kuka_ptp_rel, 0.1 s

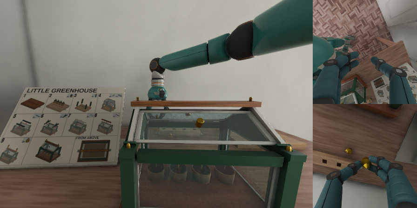R joints 90 65 -83 70 100 -83 -46, 558 -358 113, 0 0 -100, 37 93 0, 12, tips 0 -14 144, 12 16 146, -12 14 146. L joints 120 90 -78 123 -56 98 76, 314 256 313, -1 0 -100, 97 25 -1, 28, tips 0 23 146, 12 -22 146, -12 -22 147. Torso joints 482. Base. Head -38 8. Camera 181 -57 247, 78 -61 -14, -61 -79 0

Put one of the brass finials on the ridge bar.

R: PTP_REL {A1 0.99, A2 1.33, A3 0.90, A4 4.48, A5 0.44, A6 -1.12, A7 -7.73}
R: GRIP(0.0)
L: PTP_REL {A1 -0.14, A2 -0.09, A3 -0.10, A4 -0.02, A5 -0.06, A6 -0.09, A7 -0.02}
L: GRIP(28.2)
